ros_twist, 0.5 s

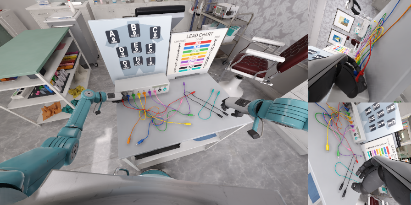R 429 -339 179, 24 -34 -91, 82 57 0, 24, tips 15 27 124, 21 66 125, 4 66 125. L 572 256 34, 45 -19 -87, -27 90 -34, 2, tips 19 -34 106, 20 -56 107, 7 -45 63. Base. Head 4 52. Camera 128 6 598, 61 5 -79, 8 -100 0

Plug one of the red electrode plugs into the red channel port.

right_twist: {linear: {x: 0.000, y: 0.000, z: 0.000}, angular: {x: 0.00, y: 0.00, z: 0.00}}
right_gripper: {position: 0.024}
right_thumb: {thumb_x: 0.000, thumb_y: 0.000, thumb_z: 0.000}
right_index: {index_x: 0.000, index_y: 0.000, index_z: 0.000}
right_middle: {middle_x: 0.000, middle_y: 0.000, middle_z: 0.000}
left_twist: {linear: {x: 0.005, y: 0.006, z: 0.001}, angular: {x: 0.02, y: -0.03, z: 0.02}}
left_gripper: {position: 0.000}
left_thumb: {thumb_x: 0.002, thumb_y: -0.007, thumb_z: -0.004}
left_index: {index_x: 0.002, index_y: 0.004, index_z: -0.004}
left_middle: {middle_x: 0.000, middle_y: 0.000, middle_z: 0.000}
cmd_vel: {linear: {x: 0.000, y: 0.000}, angular: {z: 0.000}}
head: {pan: 0.00, tilt: 0.00}
